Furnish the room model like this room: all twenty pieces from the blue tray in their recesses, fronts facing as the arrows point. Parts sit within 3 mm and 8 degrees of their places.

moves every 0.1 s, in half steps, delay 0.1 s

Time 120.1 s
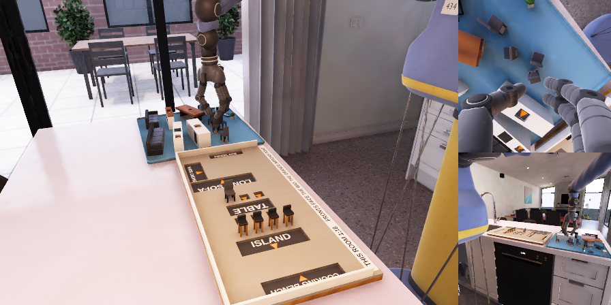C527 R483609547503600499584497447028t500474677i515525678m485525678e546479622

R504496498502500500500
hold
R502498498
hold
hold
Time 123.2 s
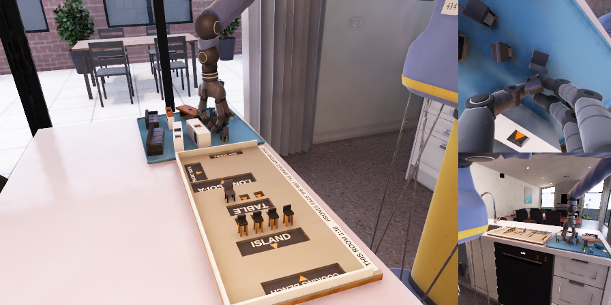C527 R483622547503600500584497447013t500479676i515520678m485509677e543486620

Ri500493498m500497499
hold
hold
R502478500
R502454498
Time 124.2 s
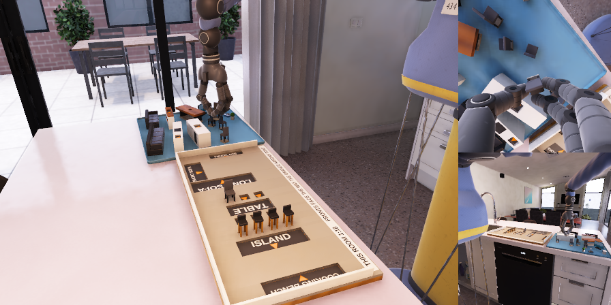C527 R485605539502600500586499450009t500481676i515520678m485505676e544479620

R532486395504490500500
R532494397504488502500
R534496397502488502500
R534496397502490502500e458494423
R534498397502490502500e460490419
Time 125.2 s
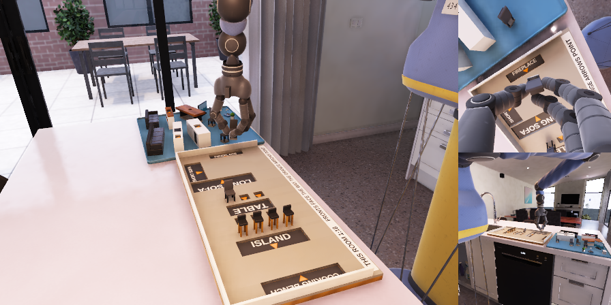C527 R500603484498600507595504469009t500481676i515520678m485505676e522473577

R534498397502488502500e478500401
R534496397502488502500e483482390
R533498395502490502500e489468382
R534502395502490502500e493480384
R532506397502488504500
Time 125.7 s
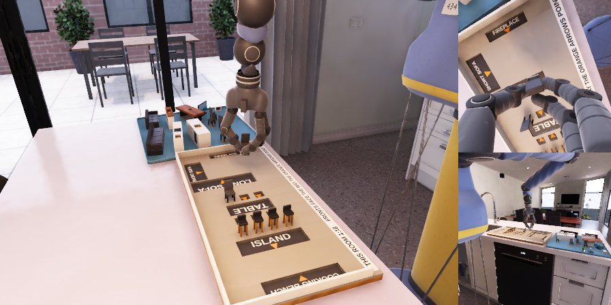C527 R509603456496599509597506478009t500481676i515520678m485505676e517468547

R530518403502488504500
R528530413502490502500
R522542433500492502500
R515544456500492502500e499532448
R509540478500494502500e499524466
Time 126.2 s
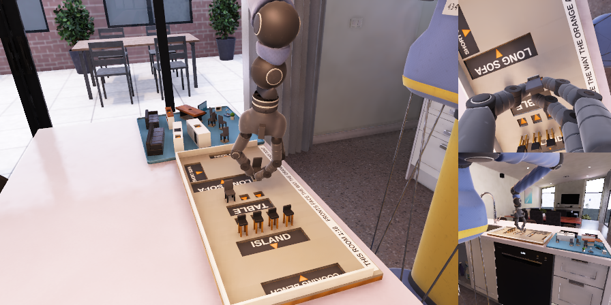C527 R515611434493599511599509488009t500481676i515520678m485505676e516473520

R506528490e498522486
R504514498
hold
hold
hold
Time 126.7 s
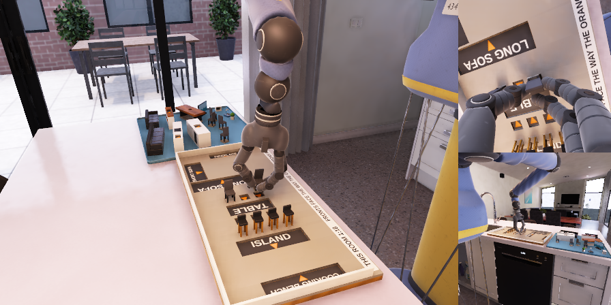C527 R515617432492599511599509490009t500481676i515520678m485505676e516476515

R506506496
R506516496
R506514498
R504506498
R506500498500500500500
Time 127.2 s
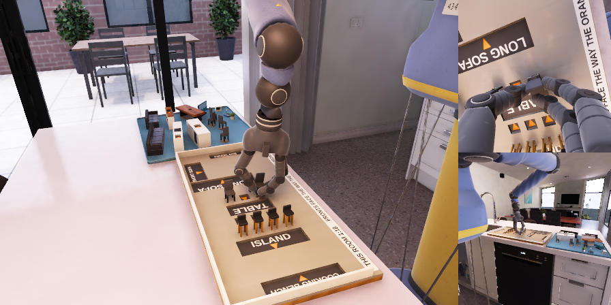C527 R516620432492599511599509490009t500481676i515520678m485505676e516479515

R508500496500500498500
R504500498496500492500
R498502502494500486500
R492504506492500484500t500504499i500493498
R492504504492500484500m500499500
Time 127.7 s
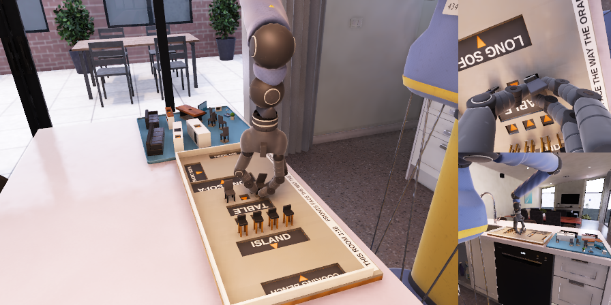C527 R516620432499600508599502490008t500482675i515519677m485505676e515480518

R496502502494500490500
Rt500504499
Rm500499500
R504496496500500500500t500504499
Ri500496499m500499500
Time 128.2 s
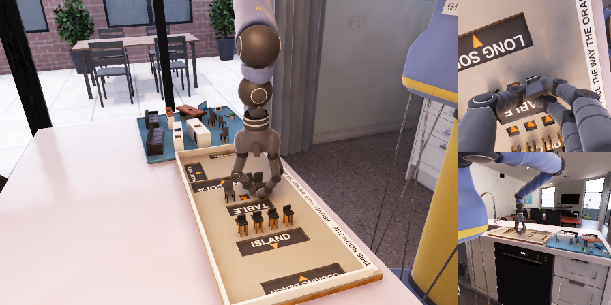C527 R515621433505600504599496490003t500484675i515516677m485504676e514483523

R502490500t500504499m500499500
R502482500498500500500i500495499
R504480502492500504500m500499500
R506486504488500508500i500494499m500499500
R506488504484500510500t500504499
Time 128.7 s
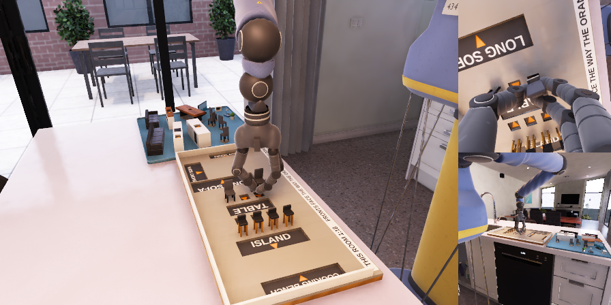C527 R515618433503600500599497490002t500485675i515516677m485503676e514482527

R506490504484500508500m500499500
R504494502490500504500i500493498m500499500e499500536
R504498500496500502500m500498500
R502498496
hold
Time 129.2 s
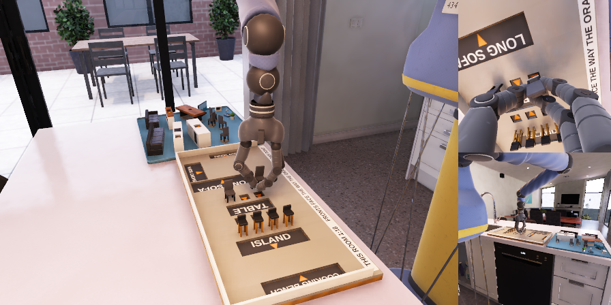C527 R516617433498600491599501490001t500485676i515516678m485502676e514481536

Rt500505498i500493498
hold
R502498502
R502498502
hold
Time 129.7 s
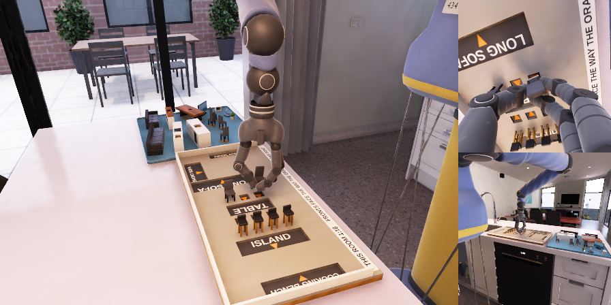C527 R516617434498600491599501490001t500485676i515516678m485501676e514481536

hold
R502500500498504496500
R500502502494506492500
R498504504492506492500
R498502502492506492500i500492497
R500504500
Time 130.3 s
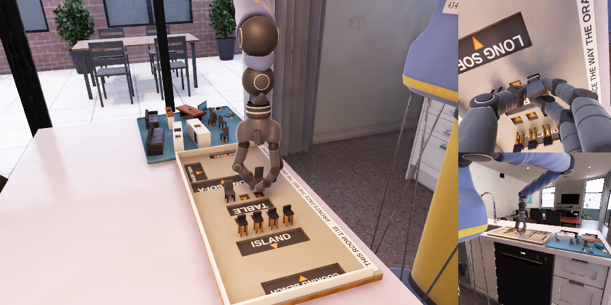C527 R515618434501599488599497486001t500485675i515516678m485501676e514484541

R504506498498502498500
R504504498
R504502500
R504500502
R506500504
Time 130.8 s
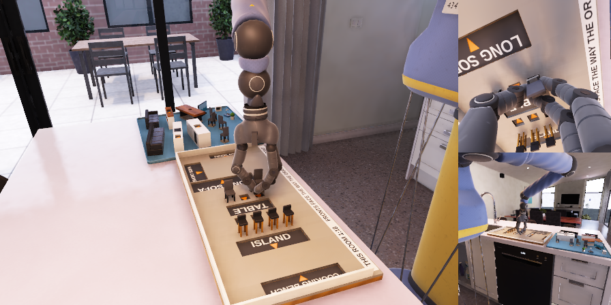C527 R515620434504599486599494484001t500485676i515516678m485501676e514486543

R502502500508500496500
R500504494514500492500
R498504488518500492500
R500504488518500492500
hold
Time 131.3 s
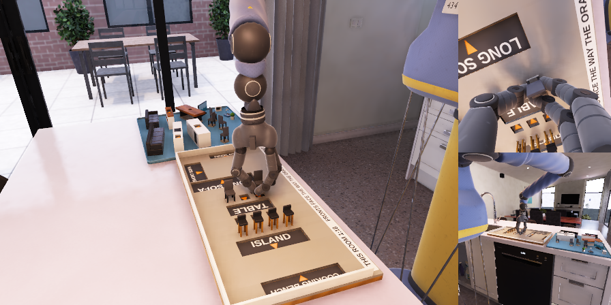C527 R515621434508599492598491484001t500485676i515516678m485501676e514486536

R502498498
hold
hold
hold
hold
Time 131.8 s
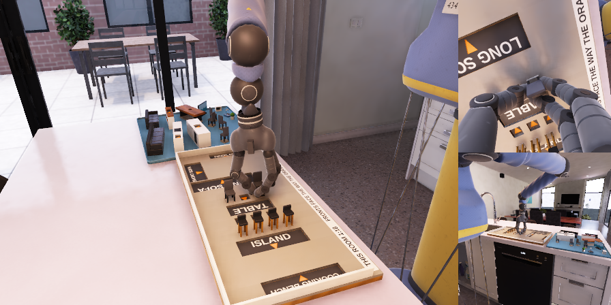C527 R515622434511599498598489483001t500485676i515516678m485501676e514486531

R502500496
R502500496
hold
hold
Rt500504499i500493498m500500501
Rt500501499i500498499m500501500
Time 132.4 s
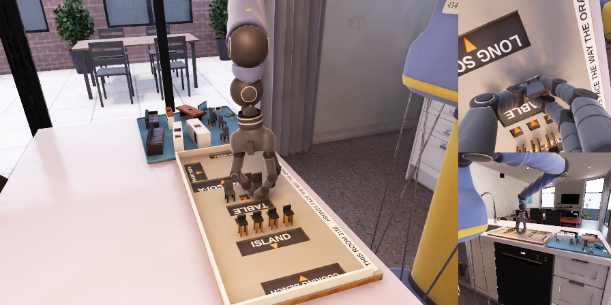C527 R515622433511599498598489483001t500485676i515516678m485501676e514486531

Rt500499500i500501500
Rt500498500i500502500m500502500
Rt500497500i500503500m500504500
Rt500496500i500504500m500505500
Rt500490500i500509500m500518501
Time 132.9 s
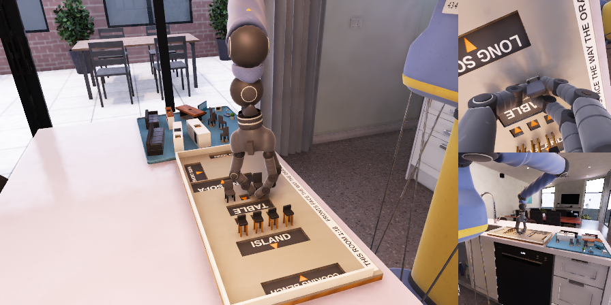C527 R515622433511599498598489483006t500482676i515518678m485504676e514486531

Rt500493501i500506500m500518502
Rt500496501i500503500
hold
R504496498t500499501i500499500m500503500
R504478498
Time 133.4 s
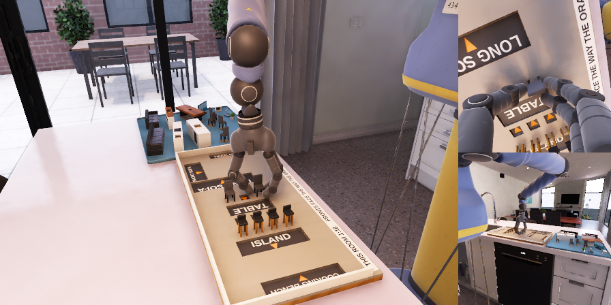C527 R515622433511599498598489483024t500476676i515524678m485522678e514486531

R502456500e504470502
R500428508502502500500m500501500
R499414522502506500500
R491430554500514500500
R484458586500520502500t500505500i500496500m500496500
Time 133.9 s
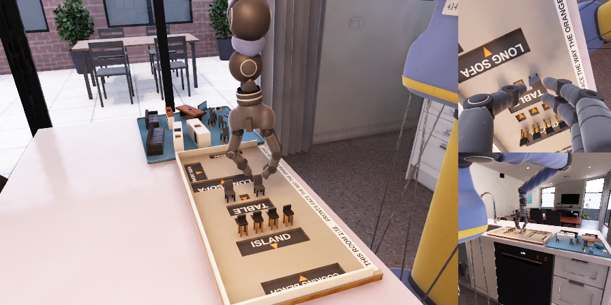C527 R514606437510599498597490480026t500475677i515524678m485523678e515477535

R477478605502522502500t500506500i500495500e511490602
R477490605502524500500t500506500i500495500m500496500e514492600
R478496603502524500500t500502499i500499499m500499500
R478496605502524502500t500506498i500496499m500496499
R478496605502524502500t500502499i500499500m500499500
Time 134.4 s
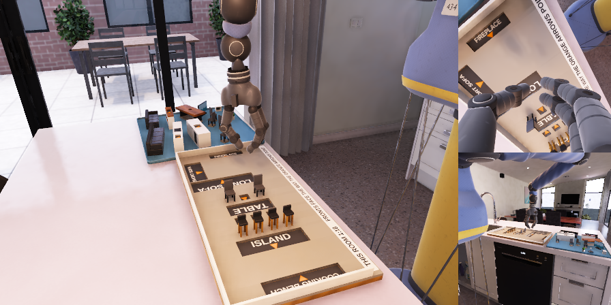C527 R507602465508600496591491459015t500481677i515519678m485519678e518473562

R479498607502524502500t500506498i500496499m500497499e528504597
R476498607502524502500t500508497i500494498m500495498e532502595
R477498607502524502500t500498501i500500501m500499500e534506589
R478498605502524502500t500495502i500502501m500501501e538510591
R478498605502524502500e540510585
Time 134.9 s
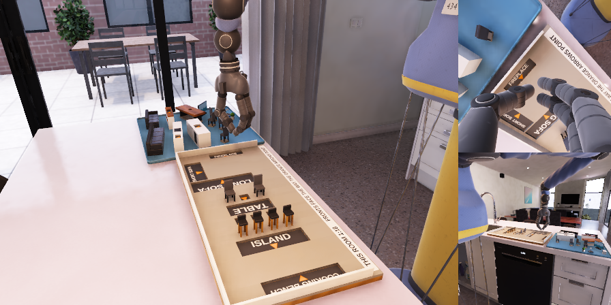C527 R501603494506600495580493440006t500487675i515515677m485515677e527474589

R478502605502524502500m500501501e542512581
R478506599502524502500e540512571
R484514584502520502500e533516557
R488518566502516500500e523520539
R493522542502512500500
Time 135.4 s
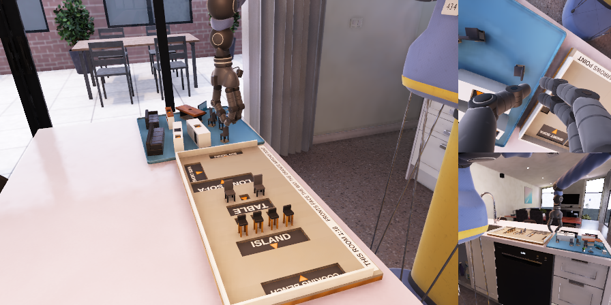C527 R495605520503600495565494425012t500482676i515517678m485517678e538477610

R496522520
R500512506502502502500
hold
hold
hold
